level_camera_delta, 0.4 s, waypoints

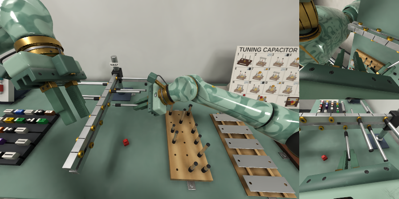R -51 320 305, -81 57 17, 3 -25 97, 9. L -157 185 149, 39 76 -52, 15 51 85, 28. Base. Head 17 43. Camera 432, 0 68 73, 100 0 0

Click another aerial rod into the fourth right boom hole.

R494498500500500500491 L500501500 B500500500
